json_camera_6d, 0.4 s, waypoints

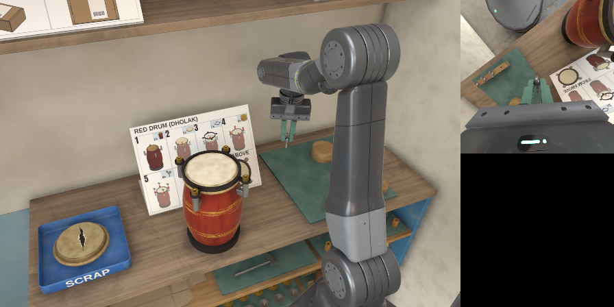R 170 -51 1144, 0 79 61, -100 -6 8, 12. Base. Camera 967, 0 -79 -62
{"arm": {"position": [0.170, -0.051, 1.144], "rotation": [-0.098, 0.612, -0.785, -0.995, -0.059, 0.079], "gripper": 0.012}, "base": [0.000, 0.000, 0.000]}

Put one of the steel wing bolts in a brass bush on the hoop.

{"arm": {"position": [0.067, -0.085, 1.115], "rotation": [-0.269, 0.591, -0.761, -0.963, -0.166, 0.212], "gripper": 0.000}, "base": [0.000, 0.000, 0.000]}
